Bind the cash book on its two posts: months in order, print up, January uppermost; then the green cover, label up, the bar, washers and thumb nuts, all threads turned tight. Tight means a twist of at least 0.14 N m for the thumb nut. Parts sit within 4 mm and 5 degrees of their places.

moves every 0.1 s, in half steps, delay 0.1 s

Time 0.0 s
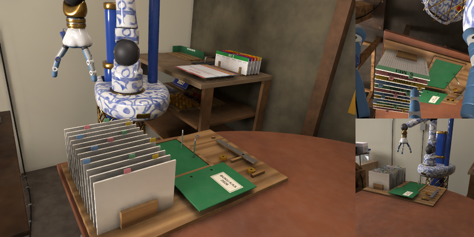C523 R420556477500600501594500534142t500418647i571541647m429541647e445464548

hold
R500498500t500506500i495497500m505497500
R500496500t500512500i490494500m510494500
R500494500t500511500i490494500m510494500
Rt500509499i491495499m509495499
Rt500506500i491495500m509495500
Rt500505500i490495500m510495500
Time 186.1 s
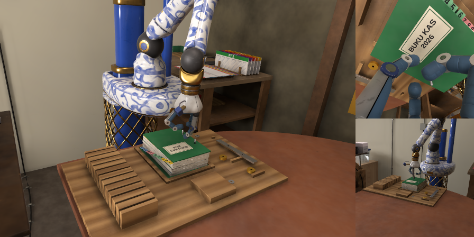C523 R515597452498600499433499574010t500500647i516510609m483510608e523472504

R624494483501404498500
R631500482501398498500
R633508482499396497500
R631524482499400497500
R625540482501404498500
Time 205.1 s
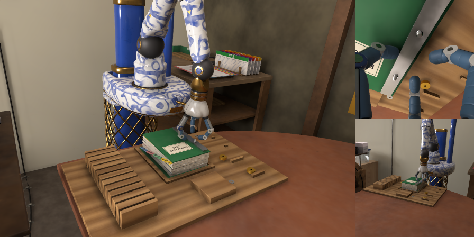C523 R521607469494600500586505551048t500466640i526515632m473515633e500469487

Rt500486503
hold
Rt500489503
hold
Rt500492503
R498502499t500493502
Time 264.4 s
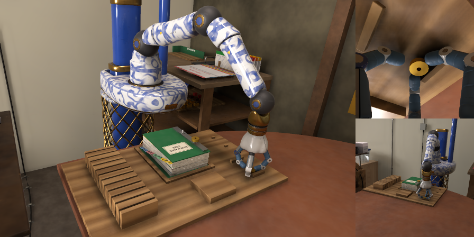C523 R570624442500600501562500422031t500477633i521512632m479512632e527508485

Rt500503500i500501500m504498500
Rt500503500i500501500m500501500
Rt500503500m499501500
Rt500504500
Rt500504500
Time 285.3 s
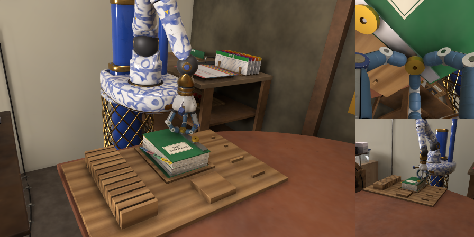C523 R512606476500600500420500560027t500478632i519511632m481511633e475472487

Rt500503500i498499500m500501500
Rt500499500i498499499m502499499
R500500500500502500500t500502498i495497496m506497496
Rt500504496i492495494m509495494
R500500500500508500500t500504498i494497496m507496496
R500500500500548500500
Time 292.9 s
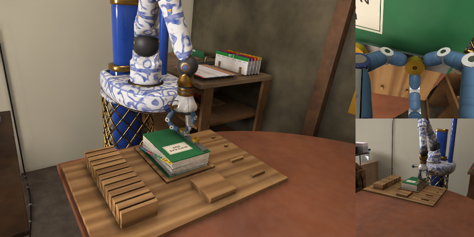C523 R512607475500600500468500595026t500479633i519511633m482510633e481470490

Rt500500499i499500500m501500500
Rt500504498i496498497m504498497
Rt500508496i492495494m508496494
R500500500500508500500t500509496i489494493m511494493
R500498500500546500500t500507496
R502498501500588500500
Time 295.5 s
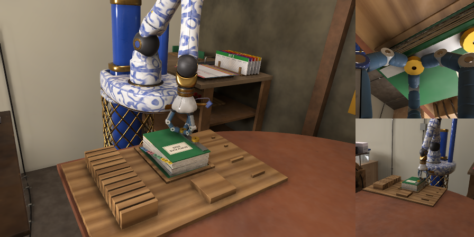C523 R512607475500600500447500415021t500480632i515509632m484508632e509469507

R498500499500614500500
R498500499502608501500
R499500497500568500500
R499500497500526500500
hold
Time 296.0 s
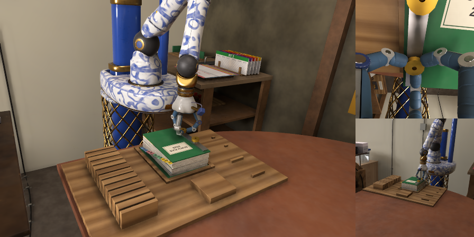C523 R512607475500600500400500490021t500481632i516508632m485511632e516472512

Ri489498494m509493494
R500498500500506500500
R500500500500538500500
R503500499500566500500i489499495
R503498499500552500500t500505497i490501496m507493495
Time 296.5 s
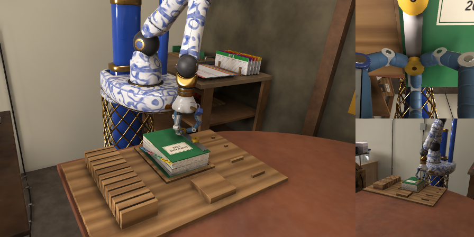C523 R512607475500600500400500503021t500481632i517507632m485511632e517472512

R502498501500522500500t500503497i491503496m504492496
R500500500t500504497i489502495m505489495
Ri488502494m507488493
R500500500500506500500t500505497i488502494m508487493
R502500501500538500500i488502494m507488493
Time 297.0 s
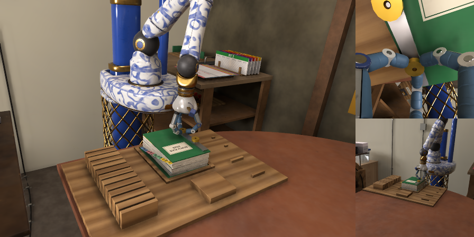C523 R512607475500600500404500526021t500482631i516507632m485513632e519473514

R502500501500568500500i488503494
R502500501500554500500i487503494m507487493
R502498501500524500500
Ri487503494m506486493
hold
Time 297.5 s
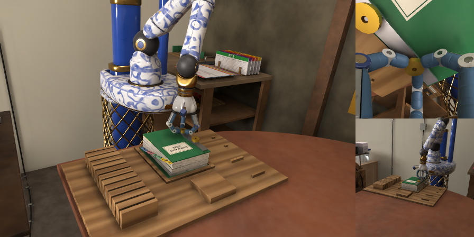C523 R512607475500600500418500557021t500482631i514511631m486513632e522474516

R503500499t500504498i494498497m506492495
Rt500501499i498499499m502496498
Rt500499500i501500500m499500500
Rt500499500i501500500m498500500
Rt500498500i501501500m498500500
Rt500497500i502501500m498500500
Rt500494500i506502500m494501500
Rt500495501i508501500m493500500
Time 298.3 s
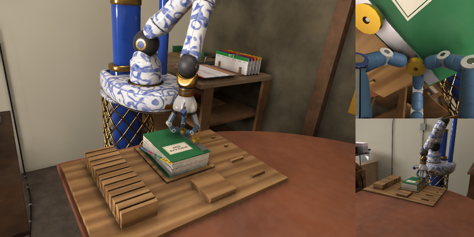C523 R512607475500600500419500558027t500478631i516514632m484515632e522474516

Rt500496501m493499500
Ri504499501m497498500
hold
Rm500499500
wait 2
R499500502500452500500t500505500i496497500m504497500
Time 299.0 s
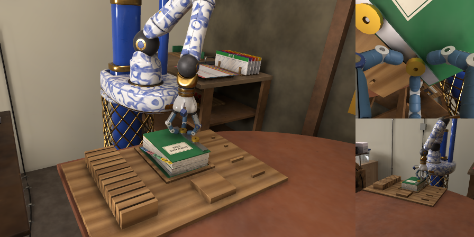C523 R512607475500600500418500558038t500473632i523514633m477514632e522474516

R499500502500412500500
R500498500500428500500i496497500m504498500
Rt500503500i495497500m504498500
Ri495498500m504498500
Rt500503500i495498500m504497500
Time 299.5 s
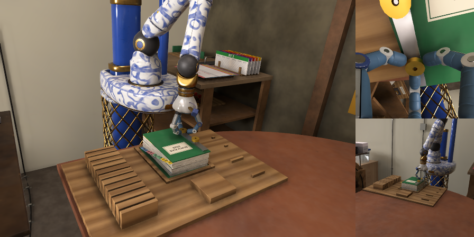C523 R512607475500600500402500518026t500479632i518510633m481511633e518472514

R500500500t500503501i499500500m499500500
Rt500499500i499499499m501499499
Rt500502498i494497496m506497496
R500500500500506500500t500505496i490494494m511494494
R500500500500534500500t500504497i492496495m508495495
R500500500500566500500t500504498i491496495m509495495
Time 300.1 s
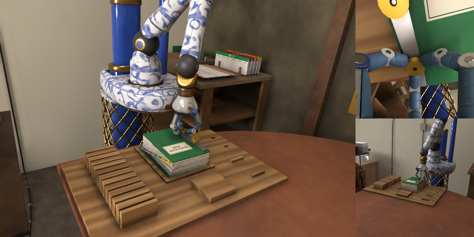C523 R512607475500600500403500522022t500481632i516508632m483510632e519473514

R500500500501586498500t500505497i490496494m510494494
R502500501501590498500t500505497i488498493m510492493
R502498501502590501500t500506496i486499492m510489492
R500498500502584501500i484502492m508486492e530520523
R502498501500556500500i483503492m506483492
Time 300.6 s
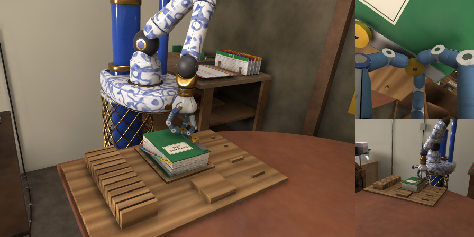C523 R512607475500600501444500583021t500482631i517504631m488516632e524476517

Ri486502493m505482492
Ri487503494m504481492
hold
Rt500505497i492499496m505486494
Rt500502499i496500499m502496499
Rt500499500i501500500m499500500
R504500499t500499500m498500500
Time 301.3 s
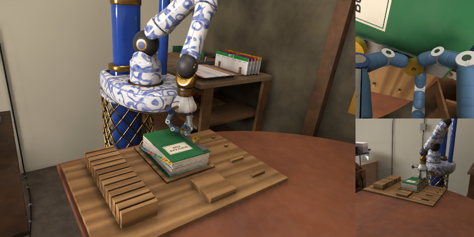C523 R512607475500600500458500591021t500481631i516504631m489517632e526477519

Rt500498500i500501499m497500500
Rt500497500i500502500m497500500
Rt500494500i505505500m493500500
Rt500495501i506508500m492501500
Rt500496501i507508500m492497500
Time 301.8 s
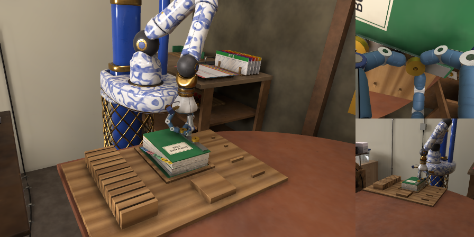C523 R512607475500600500458500591031t500476631i520507632m484518632e526477519

Ri503505501m495496501
Ri500502501
hold
Rm499499500
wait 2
R500490500t500497500i503502500m497501500
R498480499
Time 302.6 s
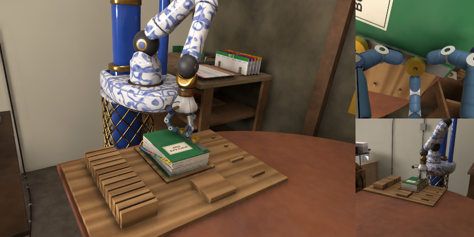C523 R512607475500600500458500591038t500473632i524514632m477514633e527477519

R494464498500496500500t500497500
R486454491500488500500t500498500m498501500
R466446476500470500500t500495504i506503505m494504505
R442444461499452502500t500491510i509505512m493504510
R419442447499436502500t500489512i507504510m490506512
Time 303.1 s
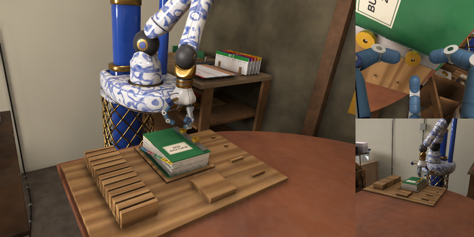C523 R509597473501600500449500586047t500468633i527516634m473516634e521471522

R408442441500426500500i506504508
R406444440500424500500t500494504i503502503
R412448442499428502500t500498502
R433460456499444502500t500500499
R455474470499462502500t500501499
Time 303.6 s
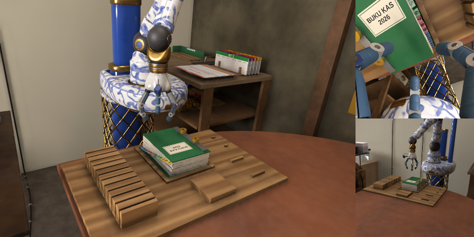C523 R487583459501600500408501540071t500456646i537522645m462522646e503463514

R477488486499480502500
R493496496
hold
hold
hold
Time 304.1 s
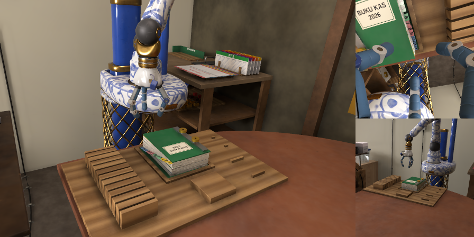C523 R480579455500600500403500522070t500457645i537522645m462522646e499462512

hold
hold
hold
hold
hold
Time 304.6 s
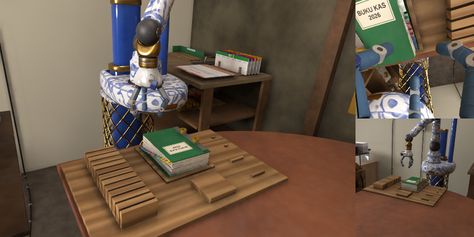C523 R480579455500600500403500523070t500457645i537522645m462522646e499462512

hold
hold
hold
hold
hold
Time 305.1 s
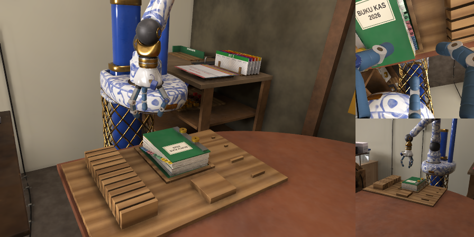C523 R480579455500600500403500523070t500457645i537522645m462522646e499462512

done
